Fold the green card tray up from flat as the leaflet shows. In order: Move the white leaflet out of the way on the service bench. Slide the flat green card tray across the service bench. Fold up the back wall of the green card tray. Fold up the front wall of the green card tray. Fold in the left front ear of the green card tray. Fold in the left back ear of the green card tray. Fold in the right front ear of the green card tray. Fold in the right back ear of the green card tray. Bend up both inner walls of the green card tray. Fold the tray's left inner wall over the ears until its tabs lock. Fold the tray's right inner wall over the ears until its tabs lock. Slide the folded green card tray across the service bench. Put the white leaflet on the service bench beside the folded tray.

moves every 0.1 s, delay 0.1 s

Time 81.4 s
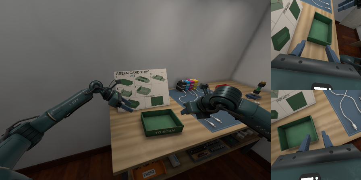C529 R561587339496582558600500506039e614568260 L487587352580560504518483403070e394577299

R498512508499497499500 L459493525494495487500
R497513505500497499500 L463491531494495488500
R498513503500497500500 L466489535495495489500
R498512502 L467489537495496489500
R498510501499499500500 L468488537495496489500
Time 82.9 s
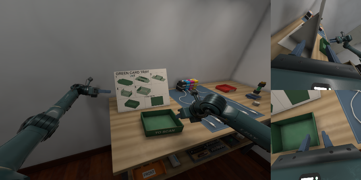C529 R559599344491583555599500515039e612573260 L451583390598515514519451415070e406574308

R500526501 L538504509
R499522500 L533503509
R499518500 L527503507
R500515500 L521502505
R500509500 L512501502
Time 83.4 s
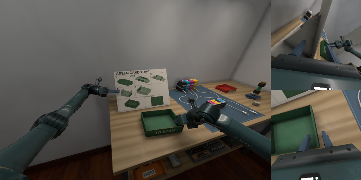C529 R558610344492583555599500515039e611578258 L468585394598515513519451415070e414575311

hold
hold
R500499500500500500460 L499500500500500500460
L500500500500500500460
L500500500500500500460
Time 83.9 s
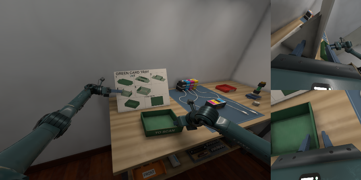C529 R558613344491583555599500515030e611578258 L471585394598515514519451415059e415575312

L500500500500500500460
L500500500500500500460
L500500500500500500463
hold
hold
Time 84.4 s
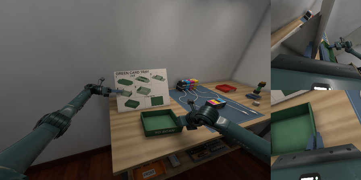C529 R558612344491583555599500516006e611578258 L471585394598515514519451415019e415575312

hold
hold
hold
hold
hold
hold
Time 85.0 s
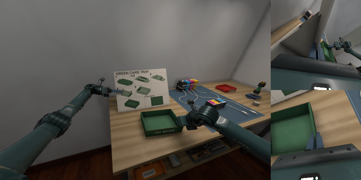C529 R558612344491583555599500516006e611578258 L471585394598514513518450415003e416575312

L501502502
hold
hold
R498500518500498500500 L500497502
R496500535500497500500 L499490501
R495500543500497500500 L489475499
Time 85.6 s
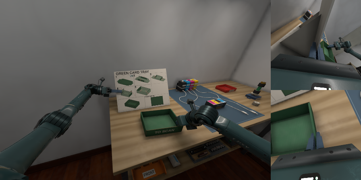C529 R558612347491583555599500516006e610579259 L471585395598515513518450415003e416575313

R496499542500497500500 L477463494
R496499541500497500500 L467463487
R496499542500497500500 L462473482501500497500
R496499542501497500500 L458483479501499497500
R497499542501498500500 L457489476
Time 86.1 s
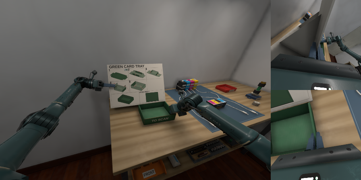C529 R556613369487583554597500523006e598576274 L458571390597517514521451415003e404572308

R497499542501499499500 L457494472
R498499541501500499500 L458496471
R499500534 L459498470498505498500
R501502525501503499500 L461498468
R501501516 L462499464498504499500
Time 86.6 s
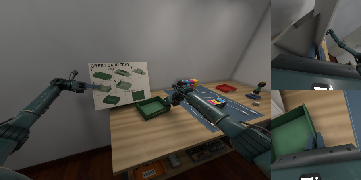C529 R554612389482583552595501531011e581570288 L435567378597516520525453415009e387574294

L466500461
L473500457
L480499454498505499500
L488500459
L496501465e487489473
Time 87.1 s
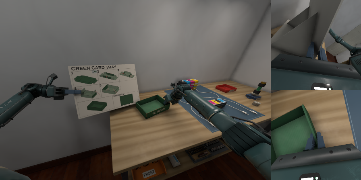C529 R554612392482583552595501531011e577567290 L417567357596516521527453416014e368565269

L499502469e494503479
L499502467e499518479
L498500460
L498499455
L497498453
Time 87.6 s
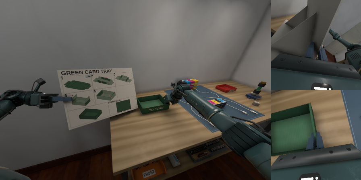C529 R554612393484583553596500528006e577567290 L415568342596517520526452416008e367571257

L495500454
L496499450e512526460
L496499450501499497500e512518457
R500500500 L496500451e514516457
R500500500500500500524 L496500452e516515461
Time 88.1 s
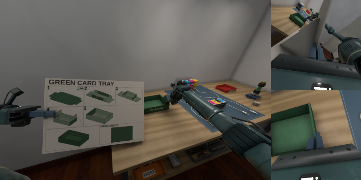C529 R554612393485583554596500528006e577568290 L413568316597517518524451416003e372584237

L497499468e513511475
R500500500 L499498487
hold
hold
hold
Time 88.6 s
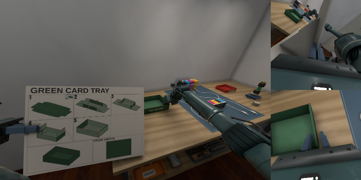C529 R554613393485583554596500528030e577568290 L412568302597517518524451416003e376589225

hold
hold
L500499501501500497500
R500498500500500500520
R500483500500498501500
R501463499501495501500
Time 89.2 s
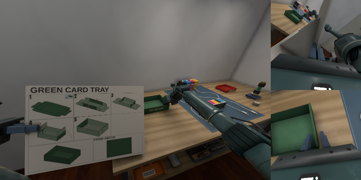C529 R554612393485583553596500528038e577567290 L412568302597515519524451416003e377589226

R507453493502493501500 L500499499
R514456485502493501500 L501499500
R523466478501494501500 L516500504
R529475472501494500500 L536501510
R533480469501493501500 L548503513
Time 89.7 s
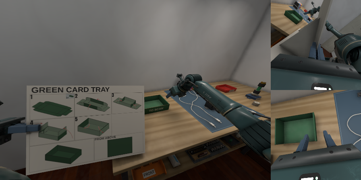C529 R560592388478581554593500538050e588562286 L414569303597515519524451416003e377589226

R533481468501493501500 L550503514
R532483466501493501500 L549503514e495497513
R529485463501493501500 L549503514e492494516
R526488459501493501500 L549503514e492494521
R521491457501494501500 L549502514e492493526
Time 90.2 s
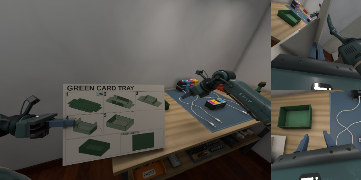C529 R576582370471580553587500549050e607563272 L440570310597515519524451416003e375589231

R518494454501494501500 L549503514e492490531
R517495453501493501500 L549504514500500499500e491486536
R517495454501493501500 L548504514e492483541
R516496455501493501500 L546506514e495482545
R516496454501493501500 L542513513e501489542
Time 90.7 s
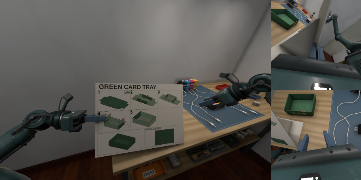C529 R586578346464578551581500559050e621564250 L466572318597514519523451416003e370582249

R516496454501493501500 L538523512e509504535
R512497467 L526529508e512512521
R505499486500498501500 L510531504500499504540e508512504
L500524502500499505540
L500512501500499504540
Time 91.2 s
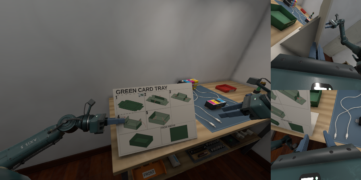C529 R593576327458576549576499566050e627560231 L483583322598511518521450416006e375586262

L500503500500500503536
hold
R500500500
hold
hold
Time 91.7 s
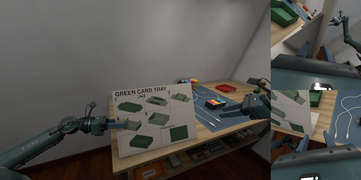C529 R593576327458576549575500566050e627560231 L482586322597515518523451416050e374585262

hold
L486497496
L467494490
L455491486e489493457
L453491486e496502454
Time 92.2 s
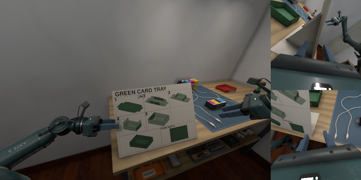C529 R593576327458576549575500566050e627560231 L473584320597516518524451416051e371582256

L466494490e500504467
L485497496e501502486
Le500501497
hold
hold
hold
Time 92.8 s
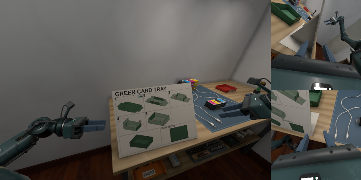C529 R593576327458576549575500566050e627560231 L462582317597516519524451416051e371583243

hold
L500499499
hold
hold
hold
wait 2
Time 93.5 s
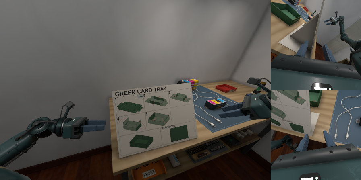C529 R593576327458576549575500566050e627560231 L462582316597516518524451416051e371583243

hold
hold
hold
hold
hold
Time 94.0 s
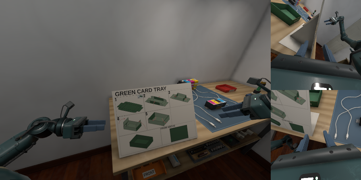C529 R593576327458576549575500566050e627560231 L462582316597516519524451416051e371583243

done
